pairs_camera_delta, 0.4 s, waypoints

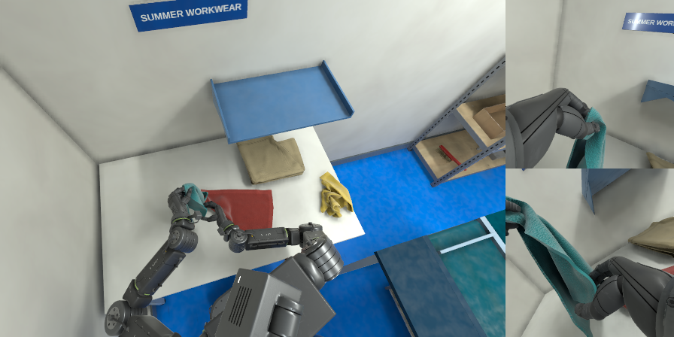R -208 175 1085, -96 -6 28, 20 -86 46, 34, tips 13 14 105, 17 60 105, 4 61 105, -10 62 102, -23 74 91. L -233 76 943, 30 -45 84, 82 58 2, 0, tips 14 -34 105, 19 -46 107, 4 -43 108, -10 -38 102, -23 -40 92. Base. Camera 1214, 6 -47 -88

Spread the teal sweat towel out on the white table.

R: position x=+0 y=+0 z=+0 grip=-15 thumb thumb_x=+0 thumb_y=+8 thumb_z=+0 index index_x=+0 index_y=-8 index_z=+0 middle middle_x=+0 middle_y=-8 middle_z=+0 ring ring_x=+0 ring_y=-8 ring_z=+0 little little_x=+0 little_y=+1 little_z=+0 | L: position x=+0 y=+0 z=+0 thumb thumb_x=+1 thumb_y=-18 thumb_z=-7 index index_x=-2 index_y=+14 index_z=-6 middle middle_x=+0 middle_y=+8 middle_z=-4 ring ring_x=+0 ring_y=-1 ring_z=+0 little little_x=+0 little_y=-1 little_z=+0 | base forward=+0 left=+0 turn_left=+0.0
